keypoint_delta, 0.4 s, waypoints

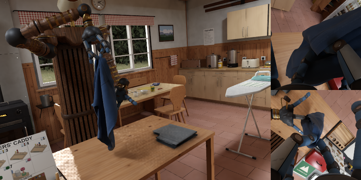R -220 13 1186, 20 97 -15, -77 6 -64, 0, tips 0 -9 178, 116 0 177, 3 11 177, -116 0 177. L -172 324 1189, -22 34 -91, -8 -94 -33, 17, tips 0 18 179, 143 0 161, 0 -19 179, -142 0 161. Base. Camera 1481, -2 20 98, 100 10 0

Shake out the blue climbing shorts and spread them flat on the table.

R500499501496499497503499502t500530476i500500500m497459465r500500500 L500500500501516506499484494t500490499i503500497m500510499r495500496
